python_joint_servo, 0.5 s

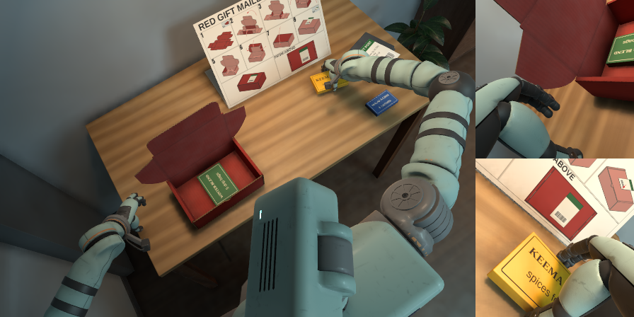R joints 64 78 -81 77 73 -36 59, 584 -481 804, 0 0 -100, 97 -25 0, 65, tips 13 2 105, 17 80 106, 3 80 105. L joints 42 84 -36 127 80 -59 45, 466 248 929, 7 -3 -100, -86 50 -7, 52, tips 12 -7 104, 17 -71 105, 3 -72 105. Torso joints 218. Base. Camera 53 77 1811, 41 -13 -90, -53 -84 -12
right.servo_j([1.124, 1.355, -1.420, 1.348, 1.282, -0.624, 1.034])
right.gripper.move(0.065)
right.move_thumb(0.013, 0.002, 0.105)
right.move_index(0.017, 0.080, 0.106)
right.move_middle(0.003, 0.080, 0.105)
left.servo_j([0.728, 1.461, -0.634, 2.214, 1.404, -1.021, 0.788])
left.gripper.move(0.052)
left.move_thumb(0.012, -0.007, 0.104)
left.move_index(0.017, -0.071, 0.105)
left.move_middle(0.003, -0.072, 0.105)
torso.move(0.218)
base.move(0.000, 0.000, 0.000)

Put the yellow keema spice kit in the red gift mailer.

right.servo_j([1.171, 1.413, -1.402, 1.406, 1.357, -0.696, 1.010])
right.gripper.move(0.051)
right.move_thumb(0.014, 0.011, 0.105)
right.move_index(0.017, 0.073, 0.107)
right.move_middle(0.003, 0.077, 0.105)
left.servo_j([0.728, 1.460, -0.635, 2.214, 1.404, -1.022, 0.788])
left.gripper.move(0.053)
left.move_thumb(0.012, -0.006, 0.104)
